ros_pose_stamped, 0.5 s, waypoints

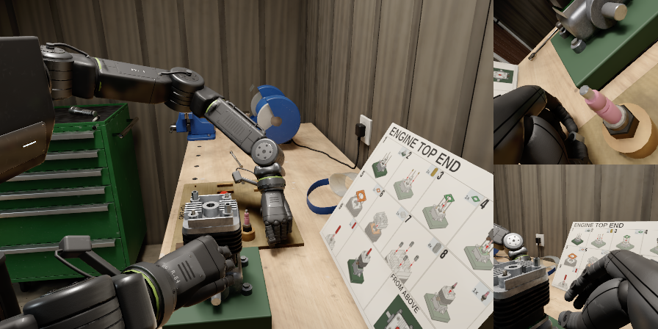R 482 -98 175, -18 76 -63, 79 49 36, 11, tips 13 27 105, 18 51 105, 3 51 105, -10 52 102, -23 53 92. L 538 213 8, 0 0 -100, -28 96 0, 5, tips 15 -27 90, 15 -52 91, 5 -37 62, -8 -34 55, -18 -33 50. Base. Camera 625 -479 462, -18 92 -35, 98 18 -4
right_pose: {position: {x: 0.4815, y: -0.0980, z: 0.1750}, orientation: {x: -0.373, y: -0.821, z: -0.342, w: 0.265}}
right_gripper: {position: 0.0108}
right_thumb: {thumb_x: 0.0127, thumb_y: 0.0274, thumb_z: 0.1045}
right_index: {index_x: 0.0176, index_y: 0.0509, index_z: 0.1054}
right_middle: {middle_x: 0.0034, middle_y: 0.0508, middle_z: 0.1051}
right_ring: {ring_x: -0.0104, ring_y: 0.0515, ring_z: 0.1024}
right_little: {little_x: -0.0232, little_y: 0.0531, little_z: 0.0916}
left_pose: {position: {x: 0.5383, y: 0.2135, z: 0.0082}, orientation: {x: -0.139, y: 0.990, z: -0.001, w: 0.001}}
left_gripper: {position: 0.0047}
left_thumb: {thumb_x: 0.0147, thumb_y: -0.0270, thumb_z: 0.0904}
left_index: {index_x: 0.0149, index_y: -0.0520, index_z: 0.0915}
left_middle: {middle_x: 0.0054, middle_y: -0.0367, middle_z: 0.0623}
left_ring: {ring_x: -0.0085, ring_y: -0.0340, ring_z: 0.0555}
left_little: {little_x: -0.0176, little_y: -0.0325, little_z: 0.0503}
base: {forward: 0.0000, left: 0.0000, turn_left: 0.000}

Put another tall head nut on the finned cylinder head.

right_pose: {position: {x: 0.4814, y: -0.0978, z: 0.1751}, orientation: {x: -0.373, y: -0.821, z: -0.342, w: 0.265}}
right_index: {index_x: 0.0176, index_y: 0.0515, index_z: 0.1058}
right_middle: {middle_x: 0.0034, middle_y: 0.0509, middle_z: 0.1052}
right_ring: {ring_x: -0.0105, ring_y: 0.0514, ring_z: 0.1024}
right_little: {little_x: -0.0231, little_y: 0.0536, little_z: 0.0917}
left_pose: {position: {x: 0.5384, y: 0.2135, z: 0.0082}, orientation: {x: -0.139, y: 0.990, z: -0.001, w: 0.001}}
left_gripper: {position: 0.0000}
left_thumb: {thumb_x: 0.0151, thumb_y: -0.0295, thumb_z: 0.0892}
left_index: {index_x: 0.0159, index_y: -0.0453, index_z: 0.0905}
left_middle: {middle_x: 0.0054, middle_y: -0.0367, middle_z: 0.0609}
left_ring: {ring_x: -0.0085, ring_y: -0.0340, ring_z: 0.0540}
left_little: {little_x: -0.0176, little_y: -0.0325, little_z: 0.0488}
base: {forward: 0.0001, left: 0.0000, turn_left: 0.000}
